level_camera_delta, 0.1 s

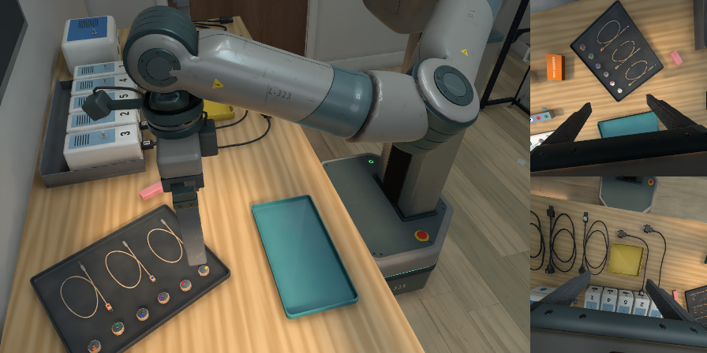R -187 362 936, 0 100 0, 26 0 -97, 128. L -105 458 405, 0 100 0, -18 0 98, 128. Camera 605, 0 68 73, 100 0 0

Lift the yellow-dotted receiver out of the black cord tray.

R500500500 L500509501500500500460
